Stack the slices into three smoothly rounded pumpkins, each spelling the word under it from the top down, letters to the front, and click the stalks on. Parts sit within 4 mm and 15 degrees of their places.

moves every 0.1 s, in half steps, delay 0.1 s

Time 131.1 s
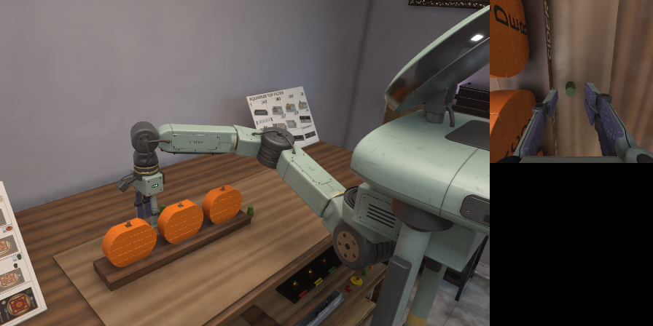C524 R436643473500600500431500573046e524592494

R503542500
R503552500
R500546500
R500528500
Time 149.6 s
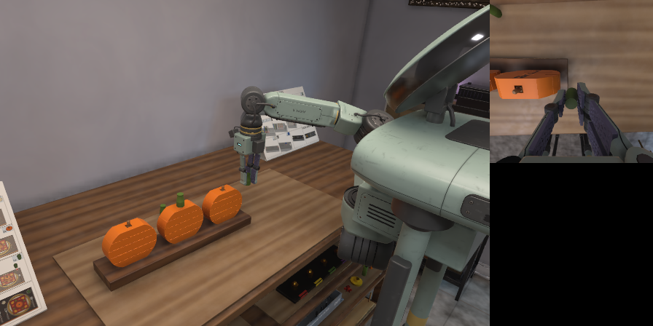C524 R504620503500600500573500569019e594577500

R427424442
R429450444
R443482455e439488498
R466504474e463510508
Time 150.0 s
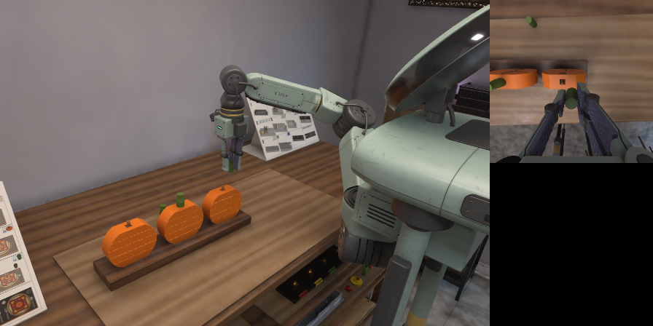C524 R492606493501600500573500569019e578570500

R485508490e484514507
hold
hold
hold
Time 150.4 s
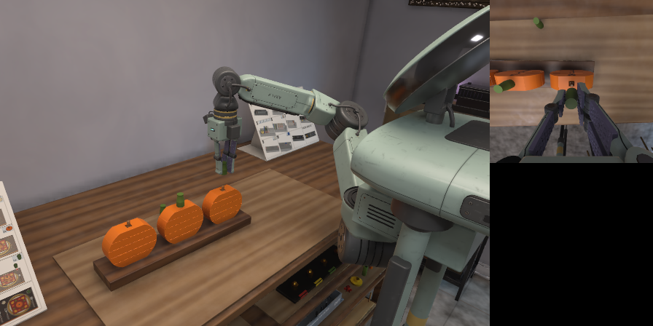C524 R487607490500600500573500569019e573572500

R501524501
R500548500
R500552500
R500540500
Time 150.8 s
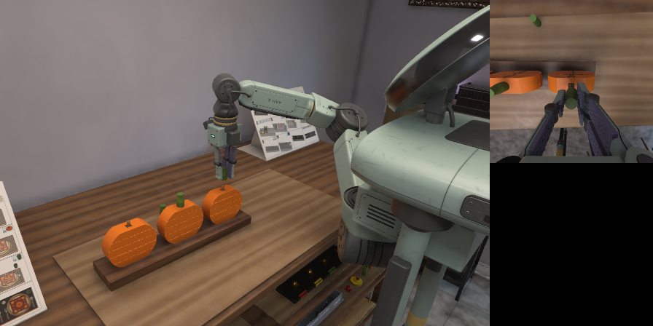C524 R487611490500600500573500569019e574574501

R500528500
R500522500
R500512500
hold
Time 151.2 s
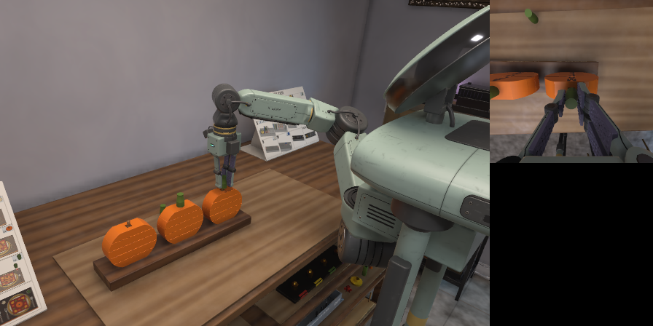C524 R487619490500600500573500569019e575576503

R500500500
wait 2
R500506500
R500512500
R500516500
